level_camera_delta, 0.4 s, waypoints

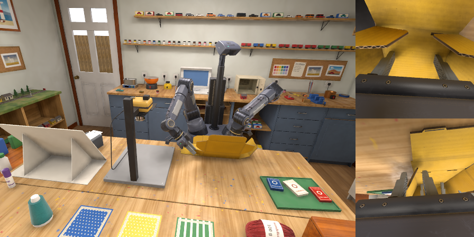R 112 595 919, 70 71 -8, 12 0 99, 30. L 331 611 960, -20 98 2, -10 0 -100, 80. Base. Camera 627, 1 39 92, 100 -3 0

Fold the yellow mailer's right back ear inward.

R542484532500500500499 L500512500501500500501 B500500500
